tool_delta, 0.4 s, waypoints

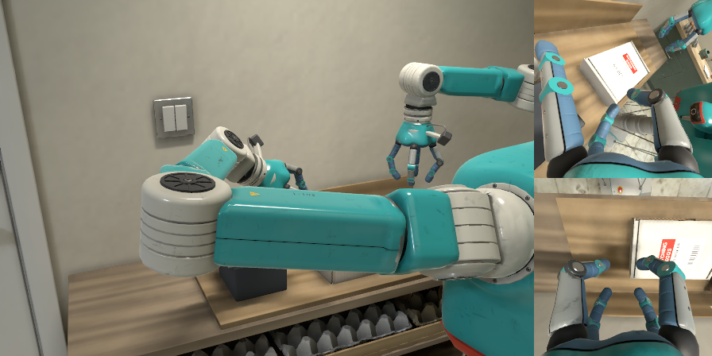R 318 336 1021, -1 100 2, -92 -1 38, 52, tips 0 -32 123, 33 0 123, 0 33 123, -33 0 123. L 51 325 873, 63 57 52, 44 -82 37, 20, tips 0 17 124, 94 0 110, 0 -17 124, -96 0 109. Camera 1387, -1 31 95, 100 3 0

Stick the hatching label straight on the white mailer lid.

done
